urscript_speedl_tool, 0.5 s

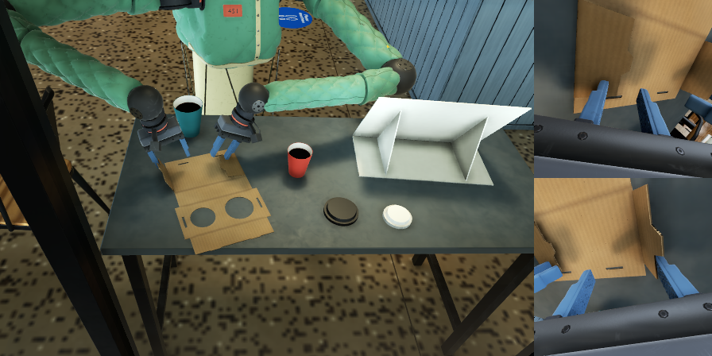R -222 858 901, 22 97 8, -90 23 -37, 80. L -86 885 956, -45 87 -19, -81 -49 -33, 39. Base. Camera 1765, 5 72 70, 100 -6 0

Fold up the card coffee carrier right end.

speedl(in_tool([-0.001, -0.050, 0.042, 0.48, 0.00, 0.00]), a=5) # right
rq_move(162) # right
speedl(in_tool([0.001, 0.001, -0.004, 0.01, 0.00, 0.00]), a=5) # left
rq_move(162) # left
set_base([0.000, 0.000, 0.000])
